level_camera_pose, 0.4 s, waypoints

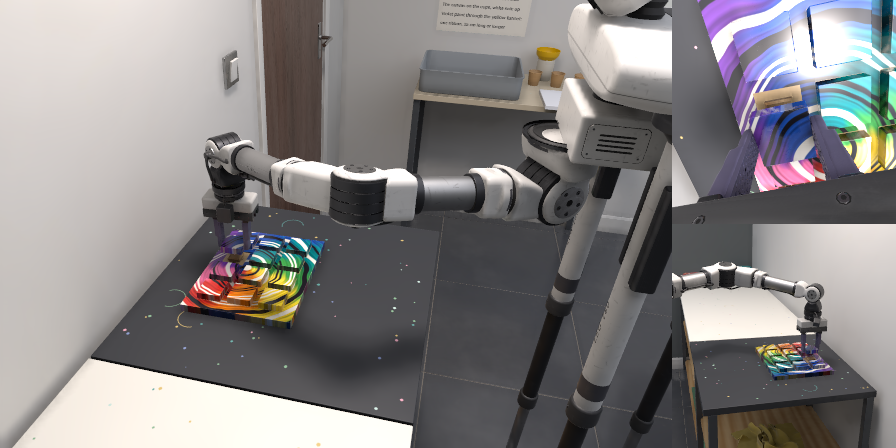R -211 683 1025, 1 100 0, 99 -1 -17, 49. Base. Camera 749, 1 52 85, 100 -3 0
R447671506501600500599499483049 B500500500

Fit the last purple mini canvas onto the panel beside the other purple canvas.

R447674508500600501598500479048 B499500500
